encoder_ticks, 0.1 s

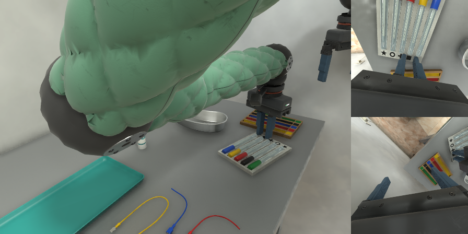R joints 15 25 -28 115 32 -114 38, 613 -184 179, 0 0 -100, 0 100 0, 110. L joints 39 28 -72 96 45 -85 -11, 636 28 29, 0 0 -100, 96 28 0, 20. Torso joints 931. Camera 132 458 405, 85 -27 -45, -33 -94 -6
2224,2328,1727,3357,2407,746,2484,110,2489,2365,1223,3142,2563,1082,1925,20,931

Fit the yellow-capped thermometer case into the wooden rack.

2224,2328,1727,3357,2407,746,2484,110,2493,2372,1216,3144,2567,1091,1926,20,931
